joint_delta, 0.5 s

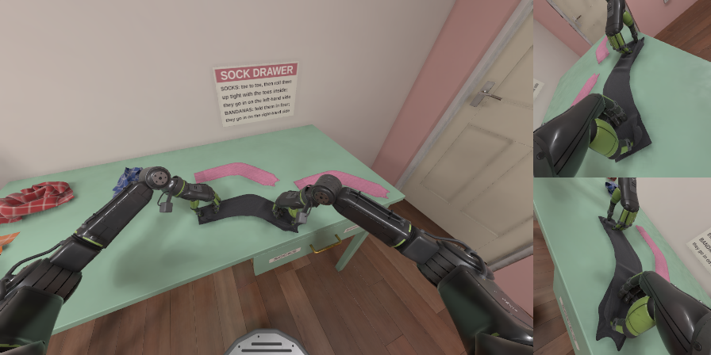R joints 49 34 -57 102 59 -66 0, 480 -65 201, -1 -1 -100, 58 82 -2, 34, tips 15 19 124, 21 70 125, 4 67 125, -12 68 122, -28 70 109. L joints 42 44 -39 88 81 -72 -43, 511 217 201, 1 0 -100, -39 92 0, 30, tips 14 -23 124, 21 -68 125, 4 -67 125, -12 -67 122, -28 -70 109. Torso joints 400. Base. Head 0 42. Camera 107 1 737, 74 0 -67, 0 -100 0

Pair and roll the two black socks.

R497507502506502501499510t500495500i500504501m500507500r500505500l501505500 L495507504503505500495508t501502500i500494500m500493500r500494500l500494500 B500500500
